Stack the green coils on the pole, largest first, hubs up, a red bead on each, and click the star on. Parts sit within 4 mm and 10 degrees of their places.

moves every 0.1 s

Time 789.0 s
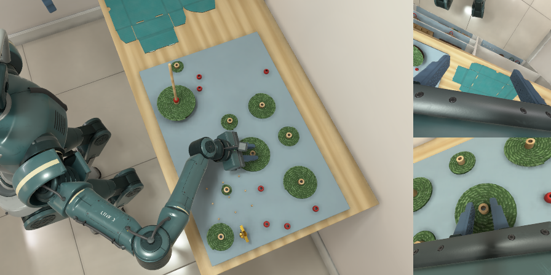C571 R536770332575564515519500402029e465715258 L385694423500600499442500581110e321670447

hold
hold
R500500500500500500472
hold
hold
hold
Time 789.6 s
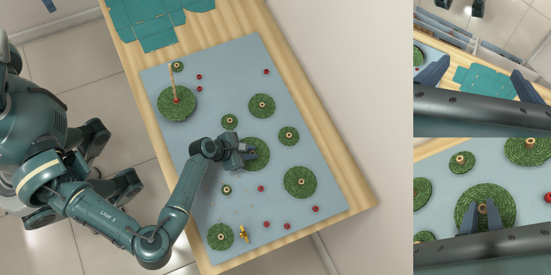C571 R536770332575564515519500402017e465715258 L385694423500600500442500581110e321670447

hold
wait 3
R499493501
R496485503
R489472508
R481462513
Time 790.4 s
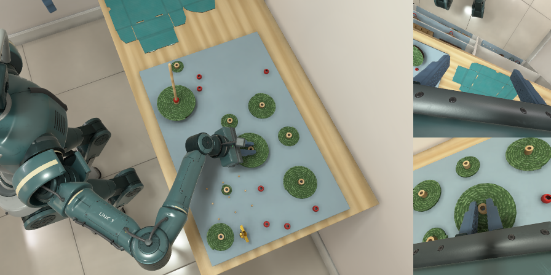C571 R532762334575564515519500402017e464714257 L385694422500600500442500581110e321670447

R475456518e500484505
R473454520e501481508
R472453520e501479510
R472453520e501477513
R472453520
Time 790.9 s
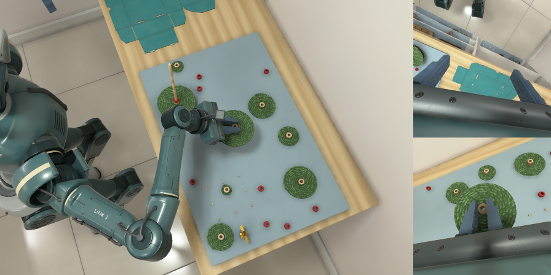C571 R518738344575564515519500402017e464704261 L385694423500600500442500581110e321670447

R473453520
R473453520
R472453520
R471454521e495469522
R470456522
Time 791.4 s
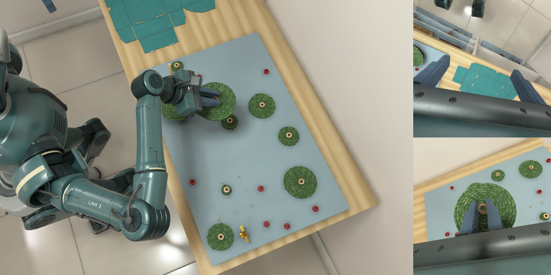C571 R503713355575564515519500402017e464690271 L385694422500600500442500581110e321670447

R468459524
R465465526
R460473529
R457482531e488473536
R458491530e487476535
